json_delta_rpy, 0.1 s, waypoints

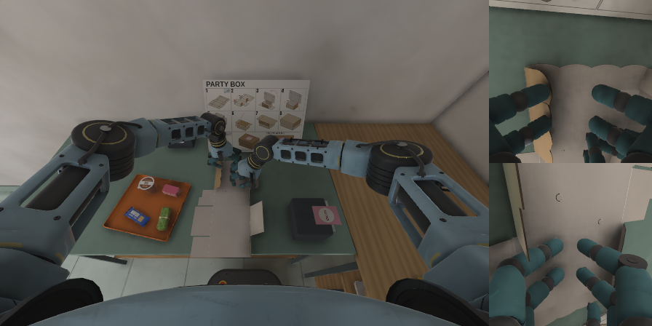R 476 25 21, -1 44 -90, -2 90 44, 13, tips 19 -15 131, 19 15 131, -19 14 131, -19 -15 131. L 556 74 21, -3 -15 -99, 5 -99 14, 36, tips 18 26 111, 19 -26 110, -19 -26 111, -19 26 111. Base. Head 0 54. Camera 125 0 634, 58 0 -81, 0 -100 0

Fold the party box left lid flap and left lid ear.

{"right": {"position": {"x": -0.1, "y": 0.4, "z": -5.6}, "rotation": {"roll": -0.8, "pitch": 0.2, "yaw": 0.0}, "grip": 0.17, "thumb": {"thumb_x": -1.0, "thumb_y": -6.0, "thumb_z": 2.0}, "index": {"index_x": 0.0, "index_y": 0.2, "index_z": 0.4}, "middle": {"middle_x": 0.0, "middle_y": 0.2, "middle_z": 0.1}, "ring": {"ring_x": 0.0, "ring_y": -7.2, "ring_z": 2.8}}, "left": {"position": {"x": 0.0, "y": -6.0, "z": -14.0}, "rotation": {"roll": 8.2, "pitch": -0.6, "yaw": 0.0}, "thumb": {"thumb_x": 0.0, "thumb_y": 0.2, "thumb_z": 0.1}, "index": {"index_x": 0.0, "index_y": -0.3, "index_z": 0.1}, "middle": {"middle_x": 0.0, "middle_y": 0.1, "middle_z": -0.7}, "ring": {"ring_x": 0.0, "ring_y": 0.5, "ring_z": 0.0}}, "base": {"forward": -0.1, "left": 0.0, "turn_left": 0.0}, "head": {"pan": 0.1, "tilt": -0.1}}
